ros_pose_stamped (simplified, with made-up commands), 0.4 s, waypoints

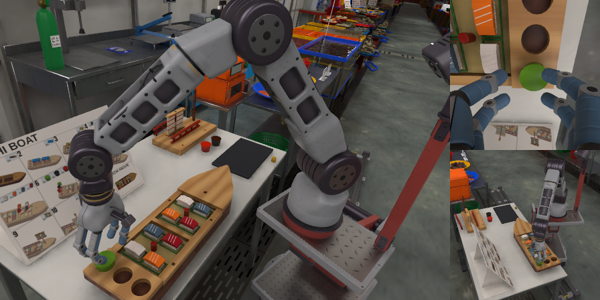R 801 -228 938, -1 -1 -100, 93 36 -1, 43, tips 19 -30 146, 18 29 146, -18 30 146, -18 -29 146. Base. Camera 956 265 1507, -62 -59 -52, -73 68 10
pose: {position: {x: 0.8008, y: -0.2276, z: 0.9382}, orientation: {x: -0.566, y: -0.824, z: 0.005, w: 0.001}}
gripper: {position: 0.0429}
thumb: {thumb_x: 0.0186, thumb_y: -0.0295, thumb_z: 0.1462}
index: {index_x: 0.0184, index_y: 0.0294, index_z: 0.1460}
middle: {middle_x: -0.0184, middle_y: 0.0298, middle_z: 0.1461}
ring: {ring_x: -0.0184, ring_y: -0.0293, ring_z: 0.1461}
base: {forward: 0.0000, left: 0.0000, turn_left: 0.000}

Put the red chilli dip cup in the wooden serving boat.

pose: {position: {x: 0.6772, y: -0.2974, z: 0.9481}, orientation: {x: -0.501, y: -0.866, z: 0.003, w: 0.001}}
gripper: {position: 0.0505}
thumb: {thumb_x: 0.0185, thumb_y: -0.0334, thumb_z: 0.1462}
index: {index_x: 0.0184, index_y: 0.0333, index_z: 0.1470}
middle: {middle_x: -0.0184, middle_y: 0.0324, middle_z: 0.1461}
ring: {ring_x: -0.0184, ring_y: -0.0327, ring_z: 0.1461}
base: {forward: 0.0000, left: -0.0001, turn_left: 0.000}
